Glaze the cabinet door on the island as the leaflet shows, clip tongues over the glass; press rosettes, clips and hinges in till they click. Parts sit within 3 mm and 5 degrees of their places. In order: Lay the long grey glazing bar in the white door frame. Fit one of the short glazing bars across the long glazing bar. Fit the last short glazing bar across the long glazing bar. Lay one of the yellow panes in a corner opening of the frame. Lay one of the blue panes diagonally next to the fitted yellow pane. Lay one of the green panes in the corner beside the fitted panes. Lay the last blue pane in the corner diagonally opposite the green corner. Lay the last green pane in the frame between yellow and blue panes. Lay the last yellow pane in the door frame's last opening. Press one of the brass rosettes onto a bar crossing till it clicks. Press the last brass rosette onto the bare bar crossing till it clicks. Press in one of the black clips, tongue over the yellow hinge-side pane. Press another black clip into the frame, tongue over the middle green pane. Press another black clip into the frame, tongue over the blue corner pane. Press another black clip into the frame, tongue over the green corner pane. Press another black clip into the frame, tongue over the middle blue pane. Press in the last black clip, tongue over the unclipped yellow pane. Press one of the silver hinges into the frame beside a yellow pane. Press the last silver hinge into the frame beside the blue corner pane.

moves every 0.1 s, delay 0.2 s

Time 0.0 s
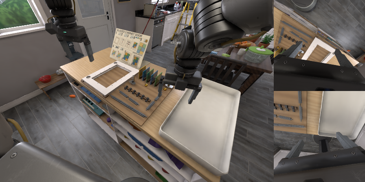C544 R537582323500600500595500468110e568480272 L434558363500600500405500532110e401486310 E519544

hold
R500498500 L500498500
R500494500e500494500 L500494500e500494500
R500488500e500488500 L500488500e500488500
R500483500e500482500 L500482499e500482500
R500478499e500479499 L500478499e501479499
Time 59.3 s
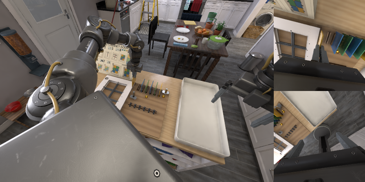C550 R578580293500600500567500426110e580478234 L484648412491600503593510466005e449548376 E548550

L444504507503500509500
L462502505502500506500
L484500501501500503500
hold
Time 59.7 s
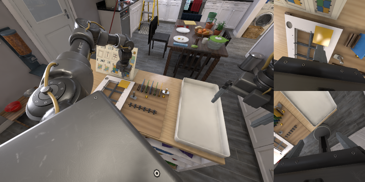C550 R578580293500600500567500426110e581478234 L464650415481598507592521466000e439551375 E548550

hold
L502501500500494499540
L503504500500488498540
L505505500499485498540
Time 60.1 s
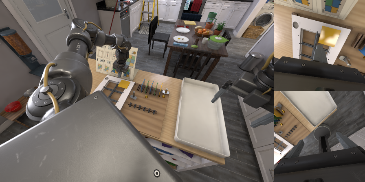C550 R578580293500600500567500426110e580478234 L462650415480598507592522467000e438551375 E548550

L506506499499483498540
L507506499500482497540
L506506499500481497540
L506505500500481498540
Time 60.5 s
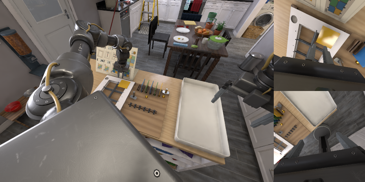C550 R578580293500600500567500426110e581478234 L465652414482598502598519489038e442553375 E548550

L505506499500482498540
L506506500501482497530
L506506500501482497500
L506505500501482497500
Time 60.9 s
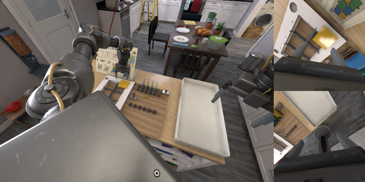C550 R578580293500600500567500426110e580478234 L467655414485599498598515516096e443556376 E548550

L505505500501482498500
L505505500501482498500
L506506499501482498500
L506506499501482497500
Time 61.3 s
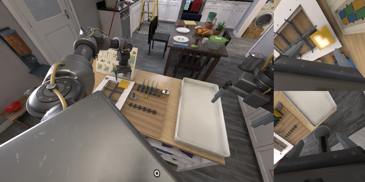C550 R578580293500600500567500426110e581478234 L469657415490599496590511542104e444559376 E548550

L506506500501482497500
L506506500502482498500
L506506499502482498500
L506506499502482498500
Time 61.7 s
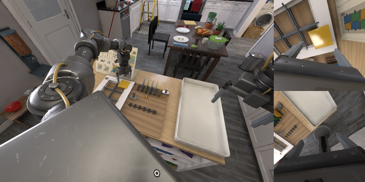C550 R578580293500600500567500426110e580478234 L472660415495600495576507565104e443561375 E548550

L505506500502482499500
L506506500502482499500
L506508500502482498500e499502499
L505509500502483498500
